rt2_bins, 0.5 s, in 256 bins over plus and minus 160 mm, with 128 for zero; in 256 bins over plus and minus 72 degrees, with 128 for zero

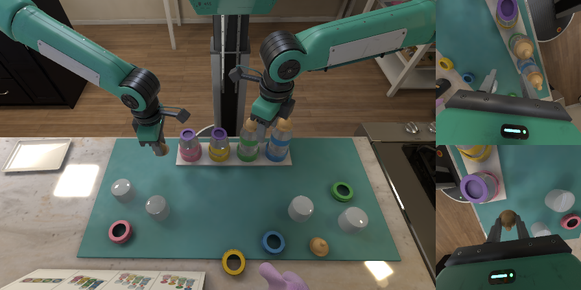R 496 -212 114, 0 0 -100, 100 0 0, 31. L 506 80 198, 0 1 -100, -82 58 1, 53. Base. Camera 905 -28 668, -60 -3 -80, -2 100 -2

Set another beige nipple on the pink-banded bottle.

0 101 174 186 128 128 128 201 197 167 95 127 128 93 121 128 128 128
